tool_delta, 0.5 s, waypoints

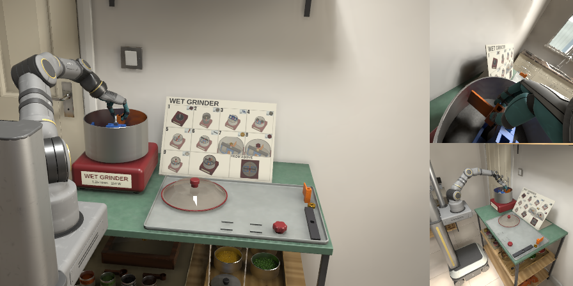R -319 484 1450, 3 96 29, 100 -2 -3, 13, tips 13 26 104, 20 52 105, 5 51 106. Base. Camera 1506, 2 37 93, 100 -4 0

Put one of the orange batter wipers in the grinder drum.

R496499513501499499487t501515495i499492497m500492496 B500500500
